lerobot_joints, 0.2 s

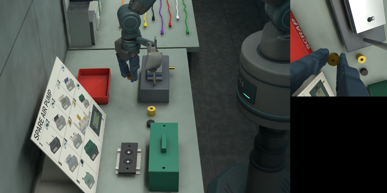R joints 8 40 99 -1 42 -43, 591 -81 122, -2 0 -100, -57 82 1, 23. Torso joints 264. Camera 965 1348 1146, -22 -77 -60, -95 30 -2
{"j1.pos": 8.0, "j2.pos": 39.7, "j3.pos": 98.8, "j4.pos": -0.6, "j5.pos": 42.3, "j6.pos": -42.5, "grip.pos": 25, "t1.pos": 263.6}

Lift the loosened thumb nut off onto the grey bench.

{"j1.pos": 6.7, "j2.pos": 47.5, "j3.pos": 93.5, "j4.pos": -0.2, "j5.pos": 38.9, "j6.pos": -13.0, "grip.pos": 0, "t1.pos": 263.6}
